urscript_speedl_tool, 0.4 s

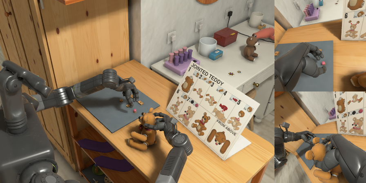R 48 880 939, -86 27 44, 46 0 89, 34, tips 14 19 123, 14 91 124, 6 45 63, -10 43 56, -22 41 51. L -25 932 1138, 26 95 -17, -40 -6 -91, 28, tips 15 -25 125, 24 -68 126, 6 -68 125, -10 -40 66, -21 -39 60. Base. Camera 1028, 0 61 80, 100 1 0

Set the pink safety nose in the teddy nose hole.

speedl(in_tool([0.000, 0.000, 0.000, 0.00, 0.00, 0.00]), a=5) # right
rq_move(205) # right
set_thumb([0.000, 0.000, 0.000]) # right
set_index([0.000, 0.000, 0.000]) # right
set_middle([0.000, 0.000, 0.000]) # right
set_ring([0.000, 0.000, 0.000]) # right
set_little([0.000, 0.000, 0.000]) # right
speedl(in_tool([-0.029, -0.038, 0.068, 0.19, -0.61, 0.19]), a=5) # left
rq_move(182) # left
set_thumb([0.000, 0.000, 0.000]) # left
set_index([0.000, 0.000, 0.000]) # left
set_middle([0.000, 0.000, 0.000]) # left
set_ring([0.000, 0.000, 0.000]) # left
set_little([0.000, 0.000, 0.000]) # left
set_base([0.000, 0.000, 0.000])
